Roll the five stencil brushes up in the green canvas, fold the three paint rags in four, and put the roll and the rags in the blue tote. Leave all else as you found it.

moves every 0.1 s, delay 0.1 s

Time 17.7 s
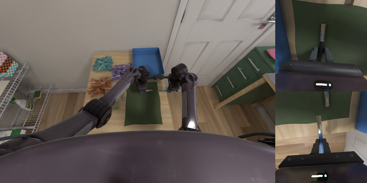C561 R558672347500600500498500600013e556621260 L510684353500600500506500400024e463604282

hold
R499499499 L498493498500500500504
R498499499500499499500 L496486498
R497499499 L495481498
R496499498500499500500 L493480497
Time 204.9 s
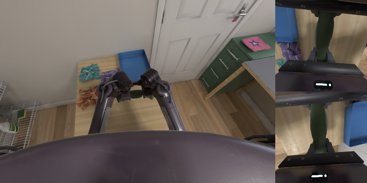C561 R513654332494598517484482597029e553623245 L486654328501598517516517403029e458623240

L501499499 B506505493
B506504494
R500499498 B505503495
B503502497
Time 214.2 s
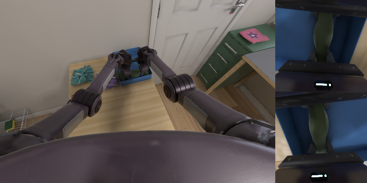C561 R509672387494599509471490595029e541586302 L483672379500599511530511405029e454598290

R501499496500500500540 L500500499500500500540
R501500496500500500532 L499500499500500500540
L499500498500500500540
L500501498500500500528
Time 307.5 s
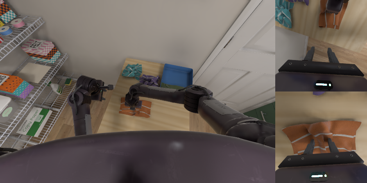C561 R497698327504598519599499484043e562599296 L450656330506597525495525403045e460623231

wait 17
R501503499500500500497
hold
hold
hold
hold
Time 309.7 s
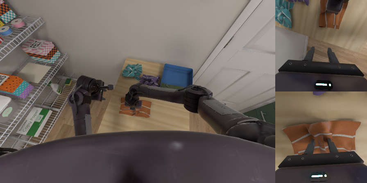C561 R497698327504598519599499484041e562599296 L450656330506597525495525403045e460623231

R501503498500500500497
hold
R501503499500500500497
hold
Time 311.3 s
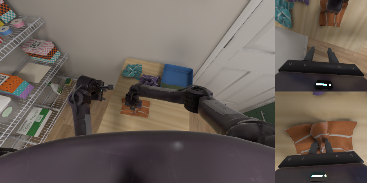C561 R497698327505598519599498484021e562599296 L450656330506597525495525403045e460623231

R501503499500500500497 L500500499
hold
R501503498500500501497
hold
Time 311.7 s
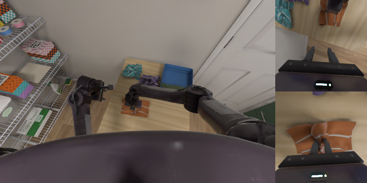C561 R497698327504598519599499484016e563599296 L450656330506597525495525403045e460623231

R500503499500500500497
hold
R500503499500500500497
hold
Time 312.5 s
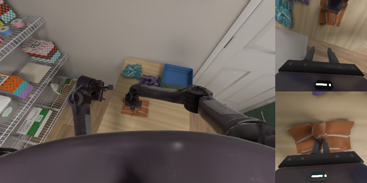C561 R497698327504598519599499484007e562599296 L450656330506597525495525403045e460623231

hold
hold
R499503499500500500497
Re497498502
hold
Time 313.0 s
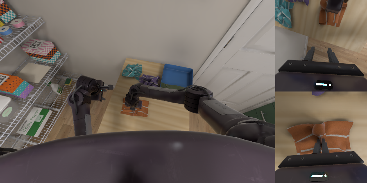C561 R497698327505598519599498484005e562599296 L450656330506597525495525403045e460623231

hold
hold
R500503499500500501507
hold
hold
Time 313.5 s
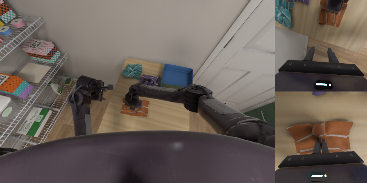C561 R498697327505598519599498484006e562599296 L450656330506597525495525403045e460623231

hold
hold
hold
R500502498
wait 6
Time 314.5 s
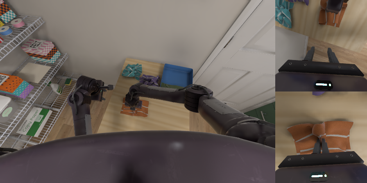C561 R498697327504598519599499484005e562599296 L450656330506597525495525403045e460623231

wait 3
R499501498500500500504
Re501509490
Re505518481
Re506520478
Re504520477
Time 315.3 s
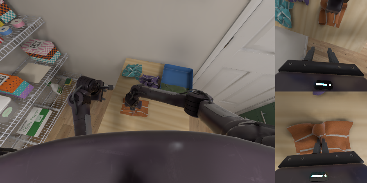C561 R497698327505598519599498484005e564605290 L450656329506597525495525403045e460623231

Re503519477
Re502517477
Re501515476
Re499514477
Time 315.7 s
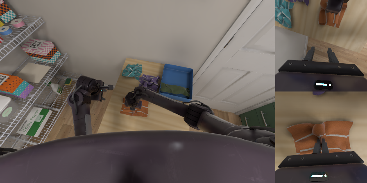C561 R497698327505598519599498484005e565612279 L450656330506597525495525403045e460623231

R500501499e499513478
Re498512478
Re497510479
Re496508481
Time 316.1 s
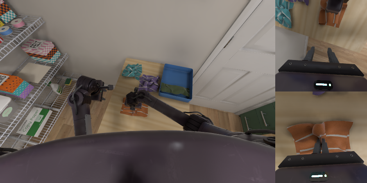C561 R497698327505598519599498484005e565617270 L450656330506597525495525403045e460623231

Re496507482
Re495506483
Re494505485
R501500499e495504488
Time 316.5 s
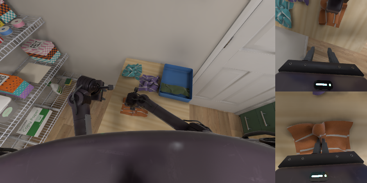C561 R497698327504598519599499484005e563620262 L450656330506597525495525403045e460623231

R501498499
R501494499
R500488499
R500483499
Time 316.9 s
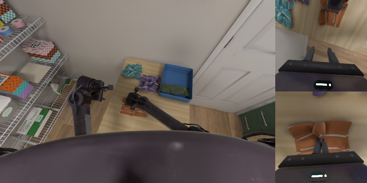C561 R497694327504598519599499484005e563621260 L450656330506597525495525403045e460623231

R501480499
R501478499
R500476500
R500475500
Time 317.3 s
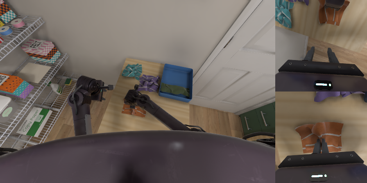C561 R498686327504598519599499484005e563621258 L450656330506597525495525403045e460623231

R500474499
R500475499
R500476499
R502477500
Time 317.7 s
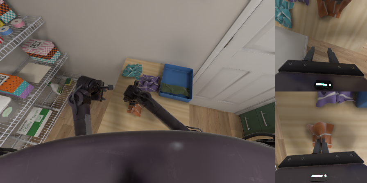C561 R498674327504598519599499484005e562622256 L450656330506597525495525403045e460623231

R505476503
R508473506500501500500
R512472509500502500500
R514473510
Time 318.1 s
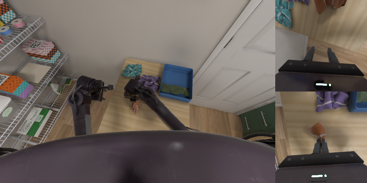C561 R501663329504598519599499483005e560622255 L450656330506597525495525403045e460623231

R513474511500501500500
R512479509500502500500
R509485507
R506491504
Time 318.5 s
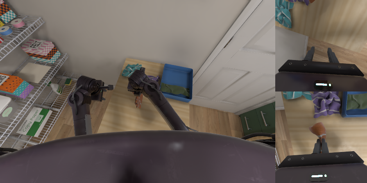C561 R506654334504598519598499481005e557622255 L450656330506597525495525403045e460623231

R503495501
hold
hold
hold
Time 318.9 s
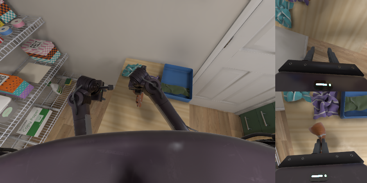C561 R506653334505598519598499481005e557622255 L450656330506597525495525403045e460623231

hold
hold
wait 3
R504498502
R509497506
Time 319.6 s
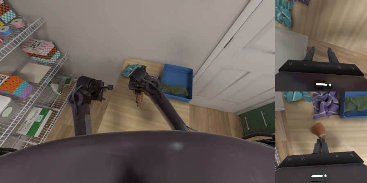C561 R507653335505598519598499481005e557622255 L450656330506597525495525403045e460623231

R515494512
R521492518500501500500
R526490523
R530489526500501500500
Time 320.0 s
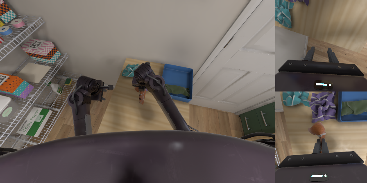C561 R514651341505598519598499480005e556622258 L450656330506597525495525403045e460623231

R534488529
R537488531501501500500
R537488532
R536489532500501500500
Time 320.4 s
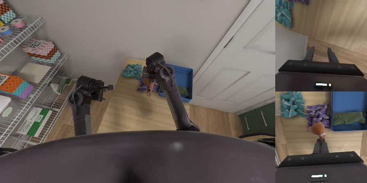C561 R531645357504598519598500479005e555619265 L450656330506597525495525403045e460623231

R535490531500501500500
R533491529501501500500
R531493528501501500500
R531495529
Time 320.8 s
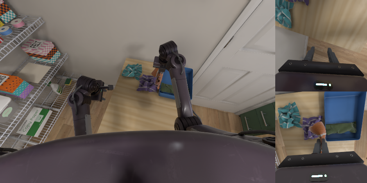C561 R544642369504598518597500478005e556615275 L450656329506597525495525403045e460622230

R532496531
R534496532501501500500
R533495533
R532495532
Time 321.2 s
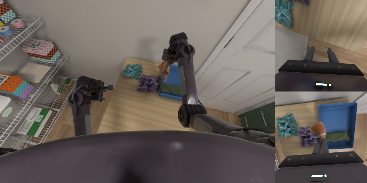C561 R560641385504598519597501477005e561607287 L450656329506597525495525403045e460622230

R529496528500501500500
R525497523
R517497517
R510497510
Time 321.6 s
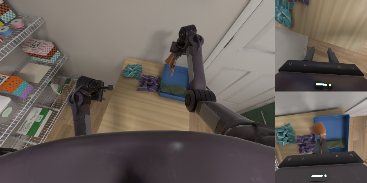C561 R570640396504598518597501476005e566597296 L450656329506597525495525403045e459622230

R505498504
hold
hold
hold
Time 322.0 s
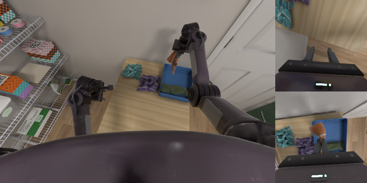C561 R572640398504598519597501476005e567596298 L450656329506597525495525403045e459622230

hold
hold
R498499497
R498498497
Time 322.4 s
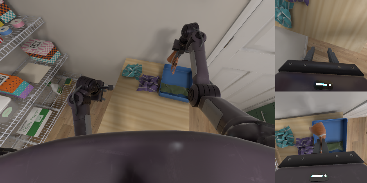C561 R571640397504598519597501476005e566596297 L450656329506597525495525403045e459622230

hold
hold
hold
hold
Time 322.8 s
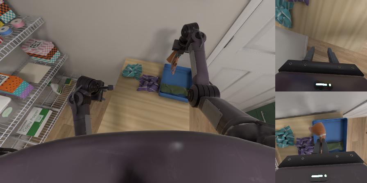C561 R571640397504598518597501476005e566596297 L450656329506597525495525403045e459622230

hold
R500502499e503499503 L500502499e495504500
R500508499e503505503 L500509499e495510500
R500516498e502513502 L500516499e497517502
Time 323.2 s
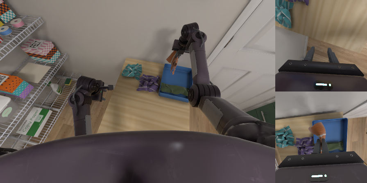C561 R571640398504598519597501476005e567595298 L450656329506597525495525403045e458622229

R499522498e501518502 L499522499e498521502
R499526499e501520501 L499527499e496522501
R500522499e501519501 L500524499e497521502
R500518498e501518502 L500519498e499520503
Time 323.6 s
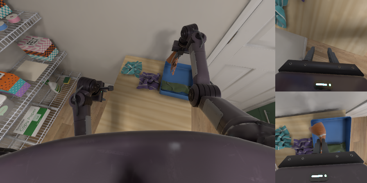C561 R571641397504598519597501476005e567595297 L450658329506597525495525403045e458622229

R500518498e501517502 L500518498e499520503
R499518498e501517502 L500519499e499520503
R499519499e500517502 L499520499e499520503
R500518499e500517502 L499519499e499520503
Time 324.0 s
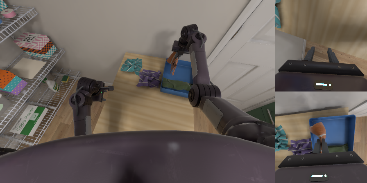C561 R571641397504598519597501476005e567596298 L450658329506597525495525403045e457623229

R499517499e501517502 L500517499e500520504
R500513499e500517503 L500513499e502520505
R500506499e500511503 L500507499e502514505
Re500502502 Le501505504
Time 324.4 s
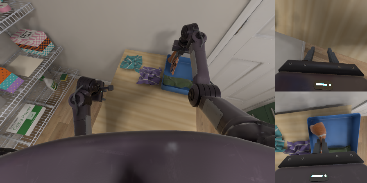C561 R571639397504598519597501476005e567596298 L450656329506597525495525403045e459623229

R499498498 L499499499
hold
hold
hold
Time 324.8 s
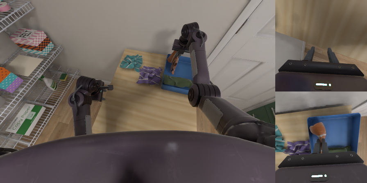C561 R571639397504598518597501476005e567596298 L450656329506597525495525403045e459623229

hold
hold
hold
hold
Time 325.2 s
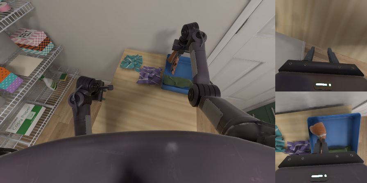C561 R571639397504598518597501476005e567596298 L450656329506597525495525403045e459623229

hold
R499502499
R498505500
R498507501
R499508501
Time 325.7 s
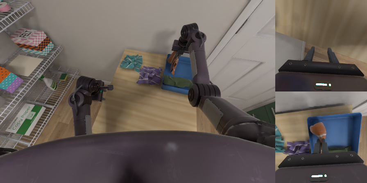C561 R571642398504598518597501476005e567595298 L450656329506597525495525403045e459623229

R502508498501500500500
R507507497501500502500
R512507495501499504500
R516507495502499505500
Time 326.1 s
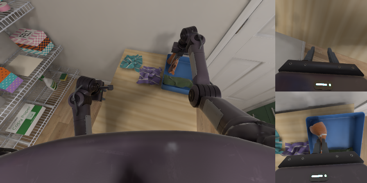C561 R573645398502598519597503476005e568596297 L450656329506597525495525403045e459623229

R517508495502499506500
R517508494501499506500
R517510494501499505500
R517511494501499504500
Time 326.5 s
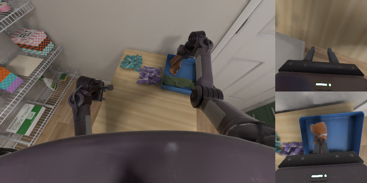C561 R582650396492597521597513478005e570598296 L450656329506597525495525403045e459623229

R517511494502499504500
R517511495502499505500
R515511495501499505500
R514509495501499504500
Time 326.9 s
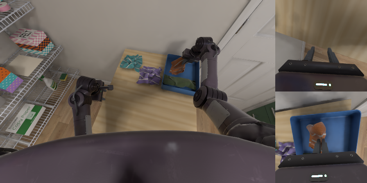C561 R589655394485596523596520480005e574597295 L450656329506597525495525403045e459623230

R514510495501500504500
R513510495501500504500
R513510495501499503500
R512510496501499503500
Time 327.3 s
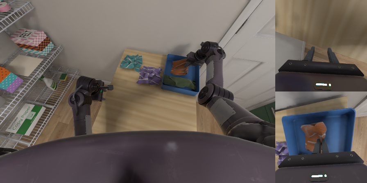C561 R595661393479595524595526481005e578595296 L450656329506597525495525403045e459623229

R511509496501499503500
R509507496501500503500
R506504496501500502500
R503502497
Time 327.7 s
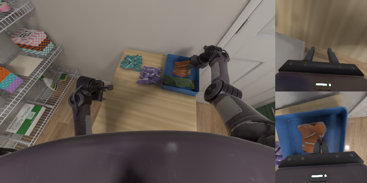C561 R600664392475593525594530482005e582591297 L450656329506597525495525403045e458623229

hold
R499499498500500500500
hold
hold
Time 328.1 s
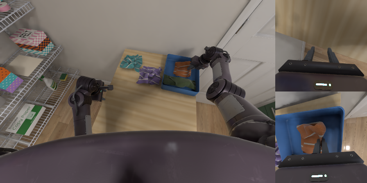C561 R600665392475593525594530482005e583591297 L450656329506597525495525403045e459623229

hold
hold
R499497498
hold
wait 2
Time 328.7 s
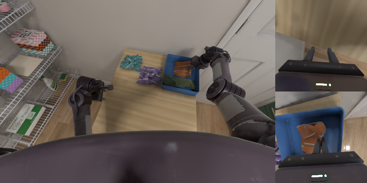C561 R600665392475593525594530482005e583591297 L450656329506597525495525403045e459623229

R499499497
R499500497500500501500
R500502497
R501502497
R500502497501499501500
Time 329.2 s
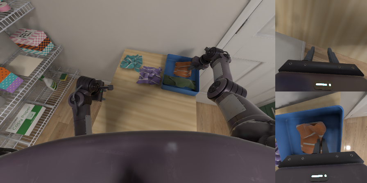C561 R601666391474593525593531482005e584590298 L450656329506597525495525403045e459623230

R500502497
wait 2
R498499498
hold
R498499497500500500517
